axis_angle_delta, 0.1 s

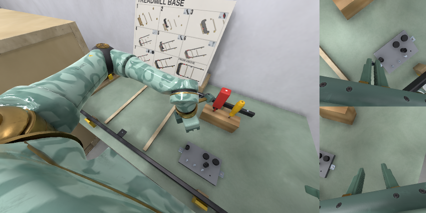R 405 -354 153, 43 25 -87, 51 -86 1, 40. L 406 52 148, 18 -23 -95, -77 -64 1, 8. Base. Head 32 50. Camera 146 41 553, 54 34 -77, 53 -85 0

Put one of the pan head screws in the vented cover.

right position: 0.0 0.0 0.0; rotation: -0.92 0.34 -0.20 0.1
left position: 2.1 4.2 0.1; rotation: 0.00 0.00 1.00 10.0; gripper: 0.0
base: 0.0 0.0 0.0
head: -0.1 0.0
